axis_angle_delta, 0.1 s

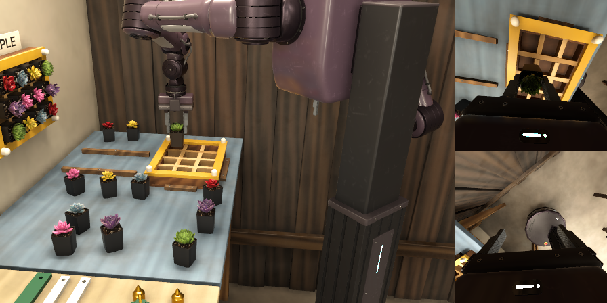R 277 -304 973, 0 -1 -100, -93 -36 0, 110. L 537 163 929, -1 0 -100, -58 -82 0, 45. Base. Camera -611 787 1411, 74 -54 -40, -58 -81 2

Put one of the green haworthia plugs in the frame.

right position: 0.0 0.0 0.0; rotation: 0.97 -0.25 -0.04 0.1
left position: 4.1 -2.2 0.0; rotation: 0.02 -0.11 -0.99 3.7; gripper: 4.3
base: 0.0 0.0 0.0
